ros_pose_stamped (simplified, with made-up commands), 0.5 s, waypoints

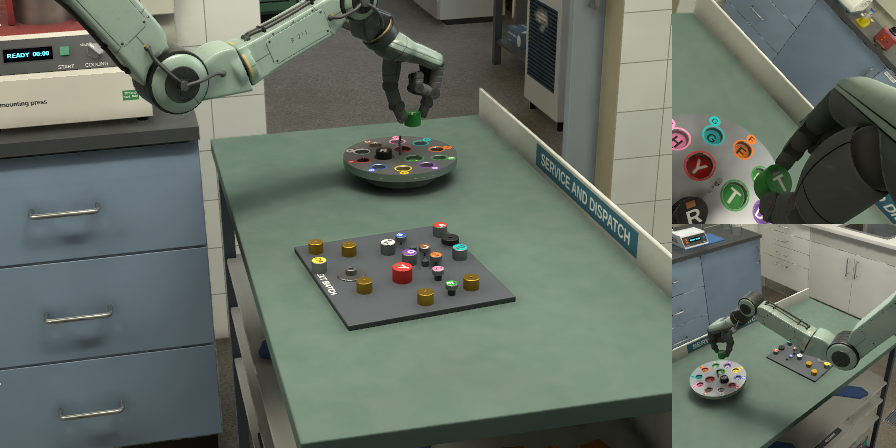R 754 174 1023, 4 1 -100, 98 19 4, 13, tips 20 34 148, 21 78 150, 8 54 76, -14 52 67. Base. Camera 75 -1654 1640, 25 88 -39, 96 -29 -3
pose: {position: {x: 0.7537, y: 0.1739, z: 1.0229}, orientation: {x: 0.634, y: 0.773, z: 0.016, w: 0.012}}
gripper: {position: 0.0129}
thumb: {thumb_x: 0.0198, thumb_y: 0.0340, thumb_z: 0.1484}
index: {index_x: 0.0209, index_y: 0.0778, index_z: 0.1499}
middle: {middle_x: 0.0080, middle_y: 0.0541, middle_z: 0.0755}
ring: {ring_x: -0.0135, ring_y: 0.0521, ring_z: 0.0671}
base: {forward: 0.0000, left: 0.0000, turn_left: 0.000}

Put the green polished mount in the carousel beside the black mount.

pose: {position: {x: 0.7610, y: 0.1842, z: 0.9689}, orientation: {x: 0.634, y: 0.773, z: 0.021, w: 0.015}}
gripper: {position: 0.0000}
thumb: {thumb_x: 0.0210, thumb_y: 0.0462, thumb_z: 0.1455}
index: {index_x: 0.0221, index_y: 0.0673, index_z: 0.1472}
middle: {middle_x: 0.0080, middle_y: 0.0533, middle_z: 0.0762}
ring: {ring_x: -0.0135, ring_y: 0.0522, ring_z: 0.0671}
